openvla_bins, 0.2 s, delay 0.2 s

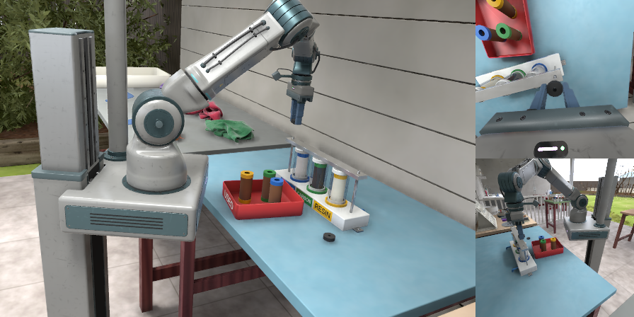R 198 -132 1376, -8 94 33, -28 -34 90, 31. Base. Camera 557, 7 -94 -34

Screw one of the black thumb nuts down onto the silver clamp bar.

127 141 132 128 128 128 60 128 128 128
